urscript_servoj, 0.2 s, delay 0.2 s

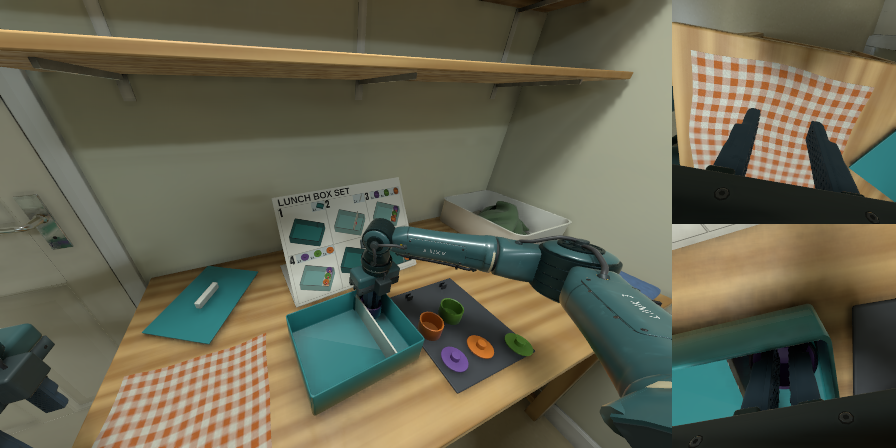R joints 76 45 -85 96 -100 86 42, 481 -215 34, 0 0 -100, 16 -99 0, 10. L joints 145 73 -143 133 -79 81 -35, 322 300 148, 1 0 -100, 100 5 1, 42. Torso joints 326. Base. Camera 117 -23 499, 84 -22 -49, -26 -97 0
servoj([1.3281, 0.7905, -1.4872, 1.6789, -1.7502, 1.4947, 0.7252]) # right
rq_move(232) # right
servoj([2.5371, 1.2727, -2.4917, 2.3144, -1.3809, 1.4177, -0.6121]) # left
rq_move(157) # left
set_torso([0.326])
set_base([0.000, 0.000, 0.0000])

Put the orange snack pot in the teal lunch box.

servoj([1.4077, 0.8276, -1.4363, 1.7339, -1.6778, 1.5961, 0.7349]) # right
servoj([2.5374, 1.2725, -2.4915, 2.3151, -1.3808, 1.4178, -0.6112]) # left
